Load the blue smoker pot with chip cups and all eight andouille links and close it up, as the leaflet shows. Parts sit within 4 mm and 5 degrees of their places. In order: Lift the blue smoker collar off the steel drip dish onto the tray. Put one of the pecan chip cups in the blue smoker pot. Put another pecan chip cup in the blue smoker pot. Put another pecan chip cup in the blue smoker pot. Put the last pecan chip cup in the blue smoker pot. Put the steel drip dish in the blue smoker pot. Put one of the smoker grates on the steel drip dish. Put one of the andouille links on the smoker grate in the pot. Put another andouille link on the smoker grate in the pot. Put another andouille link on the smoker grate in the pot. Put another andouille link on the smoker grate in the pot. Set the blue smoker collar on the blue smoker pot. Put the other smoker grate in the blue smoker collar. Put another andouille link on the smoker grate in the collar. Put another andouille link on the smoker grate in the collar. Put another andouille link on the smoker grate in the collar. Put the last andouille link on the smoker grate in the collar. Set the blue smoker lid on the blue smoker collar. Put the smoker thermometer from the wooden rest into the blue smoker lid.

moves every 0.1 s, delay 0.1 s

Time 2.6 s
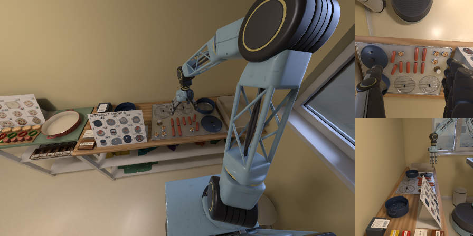C548 R512648410500600501401500487153t500408676i530590678m500590678r470590678e551513322

hold
Rt500498499i500503499m500503499r500503499
Rt500490494i500510495m500510495r500510495
Rt500480487i500520488m500520488r500520488
Rt500475482i500519488m500519488r500519488
Rt500480484i500519487m500519487r500519487
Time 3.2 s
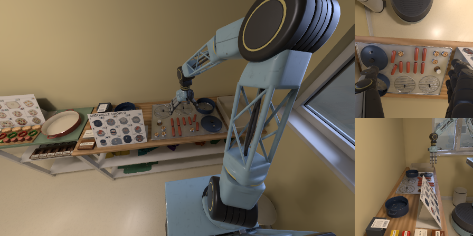C548 R512648410500600501401500487153t500396669i530603671m500603671r470603671e551513322

Ri500512491m500512491r500512491
hold
hold
R501500500500501500500t500499499
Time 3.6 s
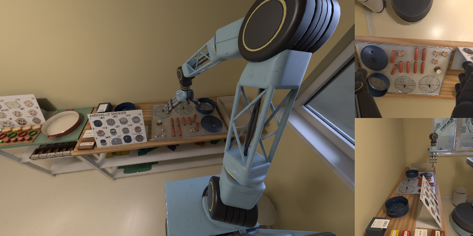C548 R512648410500600501401500487153t500381656i530618661m500618661r470618661e551513322

R507500498500505500500
R514501495500510500500
R522502492500515500500
R526502491500518500500
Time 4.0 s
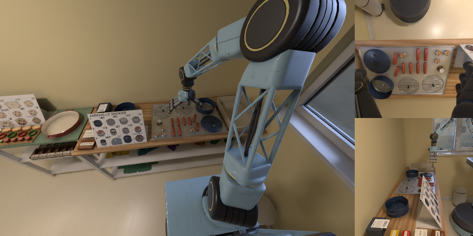C548 R516649408500600501400500496153t500380656i530619660m500619660r470619660e551513321

R528502491500519500500
R528502491500520500500
R529502490500520500500
R529502491500520499500
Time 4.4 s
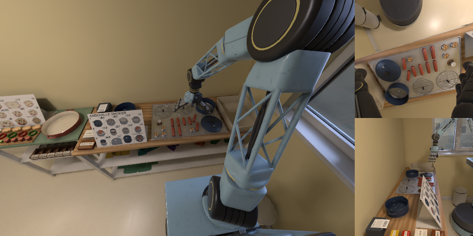C548 R527650405500600501403500524153t500380656i530619660m500619660r470619660e553511316

R529502490499519499500
R528502490499519500500
R528502490500520500500
R528502490500520500500
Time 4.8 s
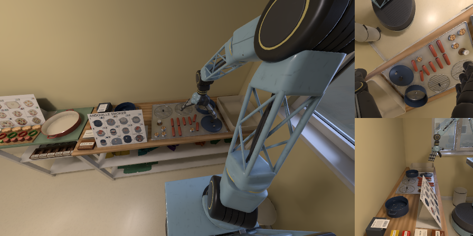C548 R539650401500600500413500550153t500380656i530619660m500619660r470619660e554509312

R528502491500520499500
R529502491500519499500
R529502490500519500500
R529502490500520500500
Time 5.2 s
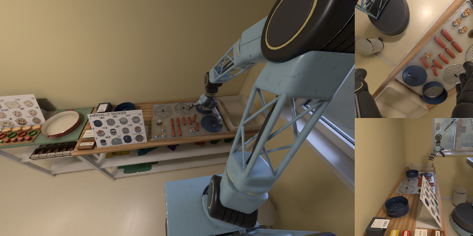C548 R551651397500600501431500572153t500380656i530619660m500619660r470619660e555508309

R528503491499520500500
R528503491499520499500
R528502491500520499500
R528502490500520500500
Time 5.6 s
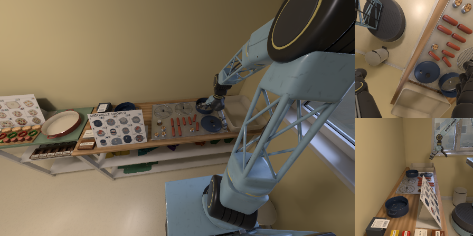C548 R562652393500600500454500589153t500380656i530619660m500619660r470619660e556507306

R528502490500519500500
R528502490500519500500
R528502490500520499500
R529502490500520499500
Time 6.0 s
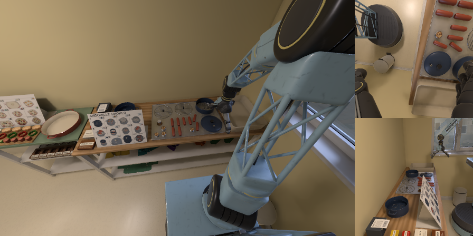C548 R574653389500600500480500598153t500380656i530619660m500619660r470619660e558507305

R529502491500520500500
R529502491500520500500
R528502491499519500500
R528502491499519499500
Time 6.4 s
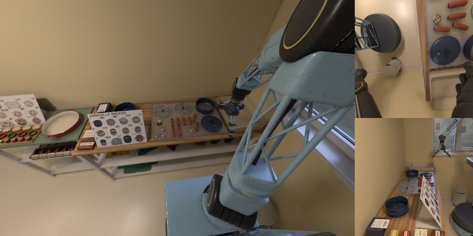C548 R584654386500600500506500600153t500380656i530619660m500619660r470619660e559507304

R528502491500520499500
R528502490500520500500
R526502491500518500500
R522502493500514500500
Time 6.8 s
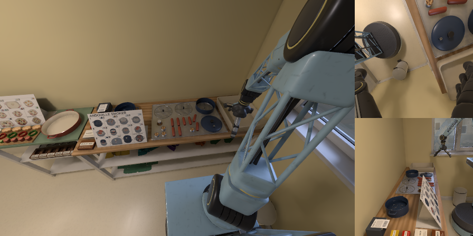C548 R597655382499600500536500593153t500380656i530619660m500619660r470619660e562507305

R513501496500508499500
R504500498500503499500
hold
hold
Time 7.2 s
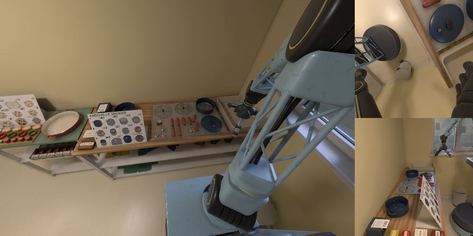C548 R601655380500600500546500589153t500380656i530619660m500619660r470619660e563508305

hold
B500500503
B500500511
B500500524
R499500501 B500500537
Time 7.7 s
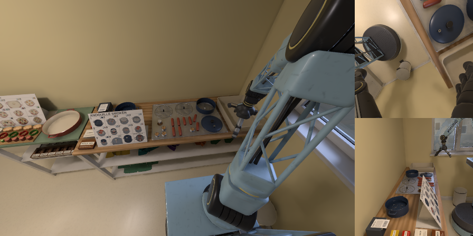C548 R601655380500600500546500589153t500380656i530619660m500619660r470619660e563508305

B500500549
B500500558
R499500500 B500500567
B500500572
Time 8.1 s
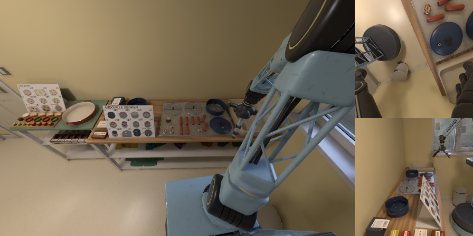C548 R601656380500600500546500589153t500380656i530619660m500619660r470619660e563508305

B500500576
B500500577
B500500576
B500500572
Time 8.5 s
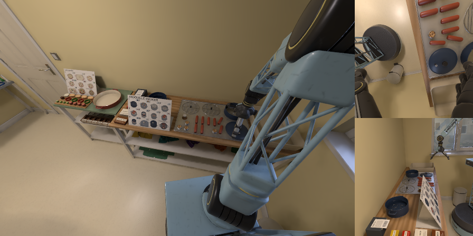C548 R601656380500600500546500589153t500380656i530619660m500619660r470619660e563508305

B500500566
B500500559
B500500549
B500500537
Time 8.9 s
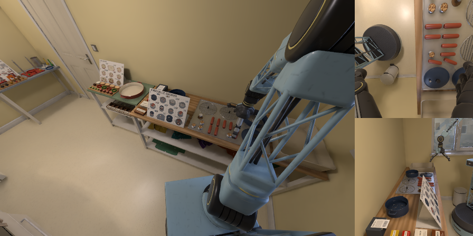C548 R601656380500600500546500589153t500380656i530619660m500619660r470619660e563508305

R501500499 B500500524
hold
R502500499 B506500502
B517500499
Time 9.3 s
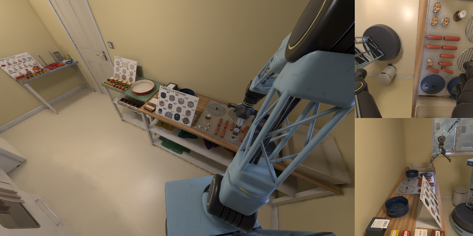C548 R601656380500600500546500589153t500380656i530619660m500619660r470619660e563508305

B531500500
B543500500
B554500499
B561500499
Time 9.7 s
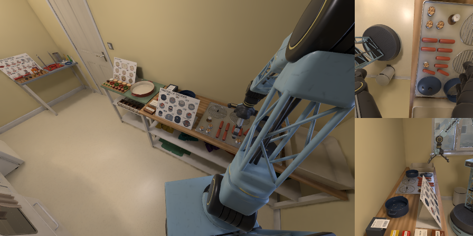C548 R601656380500600500546500589153t500380656i530619660m500619660r470619660e563508305

B566500499
B568500500
B567500500
B563500500
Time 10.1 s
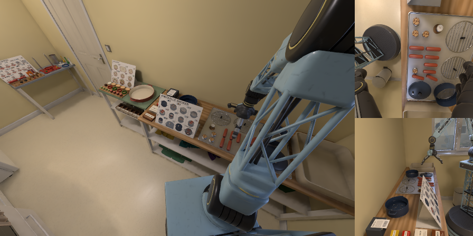C548 R601656380500600500546500589153t500380656i530619660m500619660r470619660e563508305

B556500499
B546500499
B534500500
B520500500
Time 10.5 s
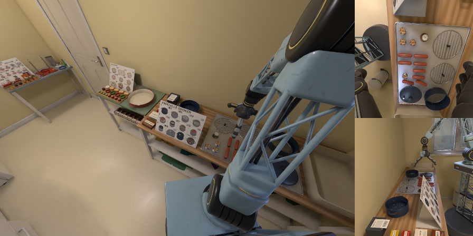C548 R602656380500600500546500589153t500380656i530619660m500619660r470619660e563508304

hold
hold
hold
hold
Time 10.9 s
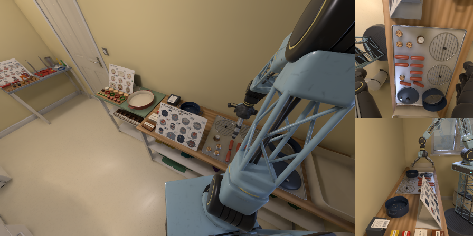C548 R601656380500600500546500589153t500380656i530619660m500619660r470619660e563508305

hold
hold
R513505499t500501502i500499501m500499501r500499501
R528511499t500505505i500495503m500495503r500495503
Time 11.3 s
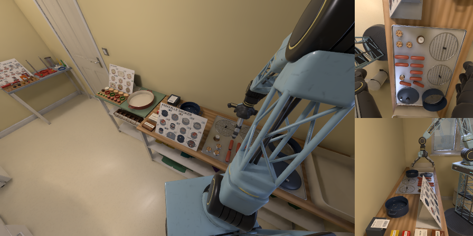C548 R601656380500600500546500589153t500380656i530619660m500619660r470619660e563508305

R543516498t500509507i500491505m500491505r500491505
R550518497t500511509i500489507m500489507r500489507
R552520497t500512509i500489507m500489507r500489507
R553521497t500512509i500490507m500490507r500490507
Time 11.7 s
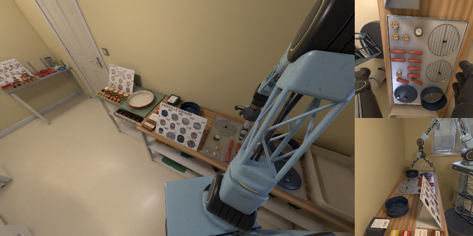C548 R614660379500600500546500589153t500386661i530612664m500612664r470612664e570511311

R554521498t500512508i500489507m500489507r500489507
R554520497t500512507i500489507m500489507r500489507
R554520497t500511507i500489507m500489507r500489507
R554520497t500510505i500490505m500490505r500490505
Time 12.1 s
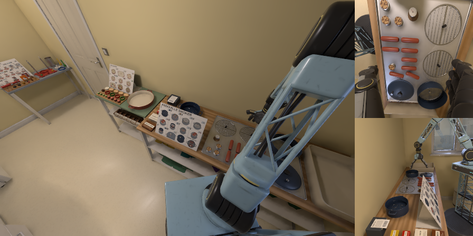C548 R638670378500600500546501589153t500400672i530598673m500598673r470598673e584518319

R554521498t500509503i500490503m500490503r500490503
R553521498t500505501i500501500m500501500r500501500
R553520497t500504502i500499501m500499501r500499501
R554520497t500493498i500499500m500499500r500499500
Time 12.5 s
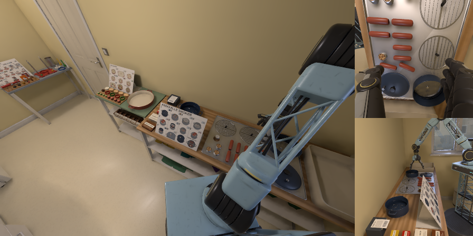C548 R660678377500600499546501589153t500411676i530588678m500588678r470588678e598527325

R554520497t500496499i500494500m500494500r500494500
R553521498t500501499
R553520498t500505500i500498500m500498500r500498500
R554520497t500505500i500499500m500499500r500499500
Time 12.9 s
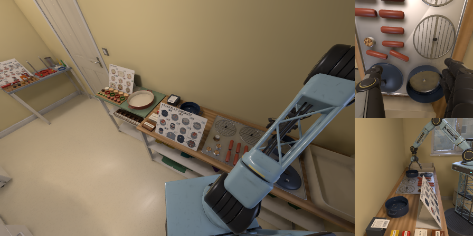C548 R682686376500600499546501589153t500408676i530584678m500584678r470584678e613539328

R554520497t500503501i500498500m500498500r500498500
R554521497t500511504i500492502m500492502r500492502
R552520498t500501500i500501500m500501500r500501500
R551519497
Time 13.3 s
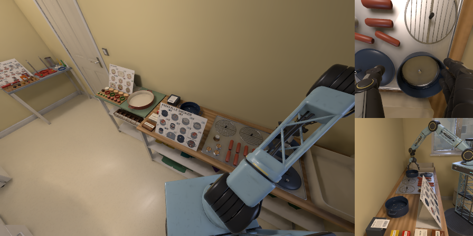C548 R704695375500600499546501589144t500415677i530581679m500581679r470581679e628553330

R544517498i500504499m500504499r500504499
R534513498
R519507499
hold
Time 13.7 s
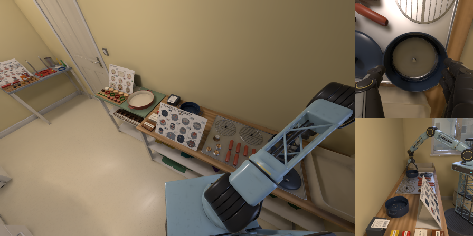C548 R722702374499600499546501589146t500414677i530584678m500584678r470584678e639567330

hold
R499499500500500500500
hold
hold
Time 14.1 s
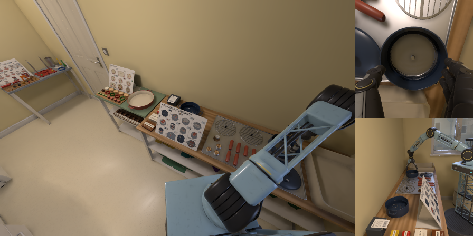C548 R724702374500600500546500589147t500414676i530584678m500584678r470584678e640568330

hold
hold
R499513500
R498527499
R498535499
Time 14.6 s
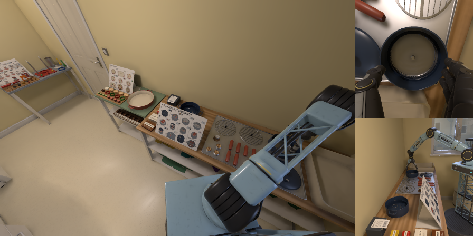C548 R724702374500600500546500589147t500414676i530584678m500584678r470584678e640569330

R498533499
R499525499
R499517499
R500508500
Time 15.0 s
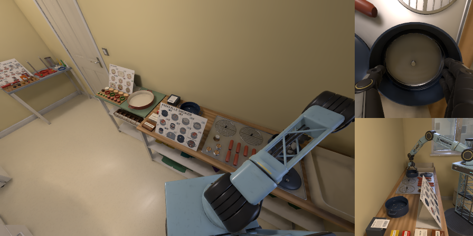C548 R724717374499600499546501589147t500414676i530584678m500584678r470584678e643577332

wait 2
R500499500
hold
Rt500496500i500504500m500504500r500504500
R500501500t500492499i500507499m500507499r500507499
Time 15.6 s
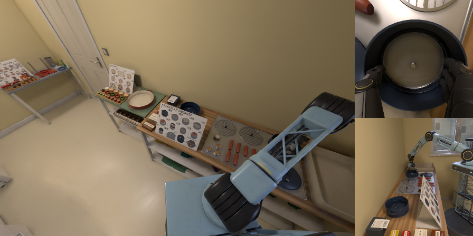C548 R724719374500600500546500589147t500414676i530584678m500584678r470584678e644578332

Rt500491498i500510498m500510498r500510498
R500502500t500492496i500508497m500508497r500508497
Rt500490495r500509496
R500501500t500489494i500508496m500502499r500510495
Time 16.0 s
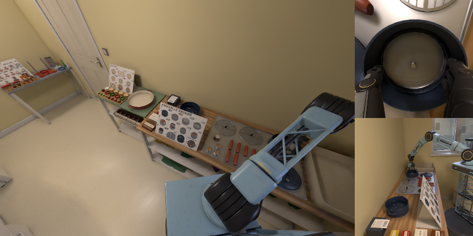C548 R724719374500600500546501589153t500411677i530589678m500594676r470588679e644578332

R500500500t500487494i500509496r500512495
R500498500t500486493i500511495r500513494
R500497500t500484493i500512495r500515494
R500495500t500483491i500513494r500516492
R500488500i500514494r500517492
R500478500t500483491i500515493r500518491
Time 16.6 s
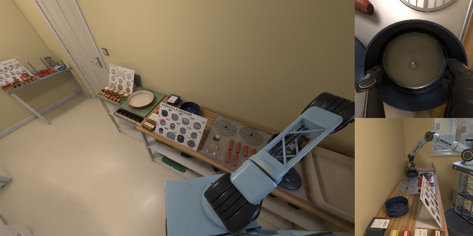C548 R723719374500600499546501589153t500411677i530590678m500595676r470589678e643578332

R499470501r500519491
R496465502i500516492r500520490
R488467507r500521490
R477473513t500482491i500517491r500521489
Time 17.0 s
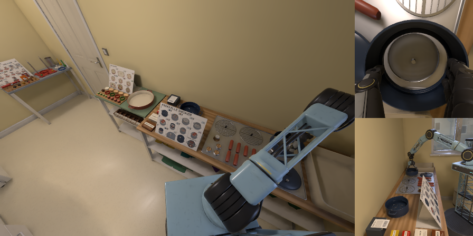C548 R723709374500600500546500589153t500412677i530591677m500595676r470590678e641571331

R466482521t500482491i500517491r500522488
R458490526i500517491
R454496528499500501500t500480491i500516491r500521488
R452500528r500521488
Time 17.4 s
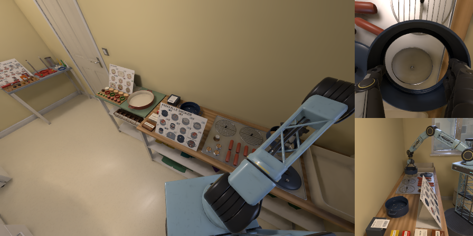C548 R711701382500600500546500589153t500415677i530594676m500595676r470593676e632562334

R452502528
R452503528r500521488
R453503528499500500500t500478490r500521488
R453503528i500515492
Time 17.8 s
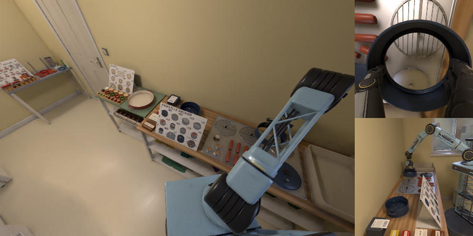C548 R691703393499600499546501589153t500416678i530595675m500595676r470594676e622558341

R457504525499499501500t500477490
R464503520r500522488
R477501514t500476489r500522487
R489499507i500515492
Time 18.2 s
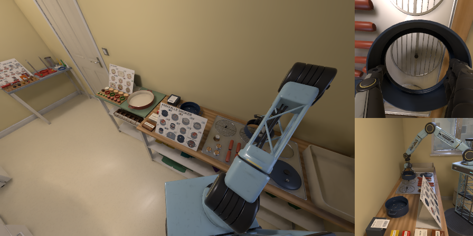C548 R676705402499600498546503589153t500416678i530595675m500595676r470594676e614556348

Rt500474488
Rt500474487r500522487
R500498499t500473486
Rt500472486
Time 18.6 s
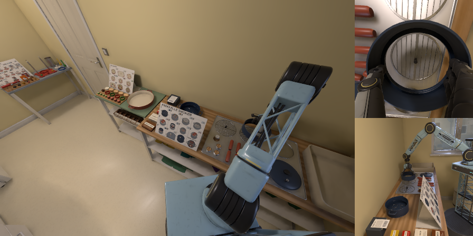C548 R671705405499600498546503589153t500416679i530595675m500595676r470594676e612556349

Rt500471485r500523486
hold
Rt500471484r500524486
Rt500470484i500516491r500525486
Rt500469484
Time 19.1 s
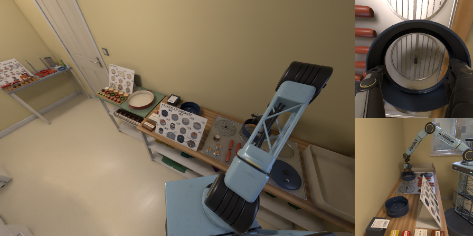C548 R671705405498600498546503589153t500415678i530595676m500595676r470593676e612556349

Rt500469483r500526485
Rt500469483i500518491
Ri500519490r500528483
Rt500469483
Ri500519489r500529482
Rt500468482
Ri500520489r500530481
Ri500520489
Rt500467482r500531481
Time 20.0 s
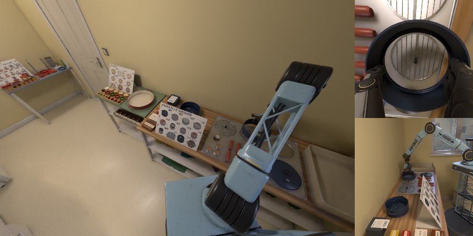C548 R671705405498600498546503589153t500414677i530594676m500595676r470593677e612556349

R499507499i500520489r500531481
R499518498t500466481i500520488r500531480
R499525498i500520488r500531480
R500523499i500521488
